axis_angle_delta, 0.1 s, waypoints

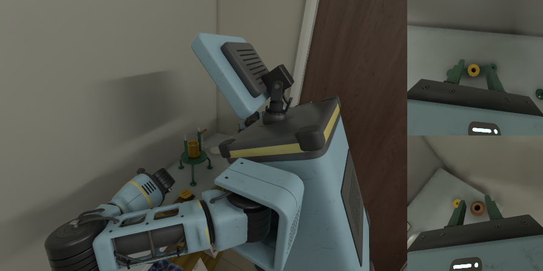R 498 -594 89, 55 -43 -71, -62 -79 -1, 44. L 520 222 66, 65 -4 -76, -7 -100 -1, 48. Base. Camera -58 530 636, 58 -70 -43, -78 -63 -3

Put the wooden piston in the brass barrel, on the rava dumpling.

right position: 0.0 0.0 -0.1; rotation: 0.34 -0.18 0.93 0.5
left position: 0.0 0.0 0.1
base: 0.0 0.0 0.0
